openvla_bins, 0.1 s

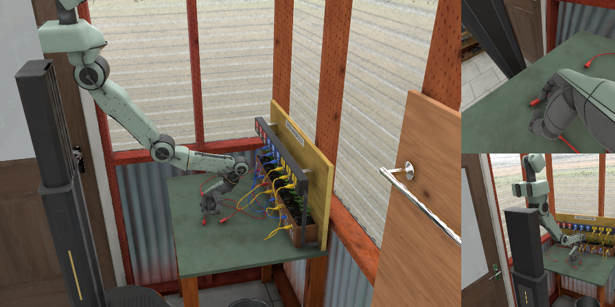R -94 274 1853, -18 96 -19, -66 2 75, 14, tips 22 33 128, 23 80 130, 8 52 89, -13 48 80. Base. Camera 1121, -2 -89 -45

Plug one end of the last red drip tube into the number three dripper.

128 129 130 143 111 127 31 128 128 128 128 128 128 128 128 128 128 128 128 128 128 128
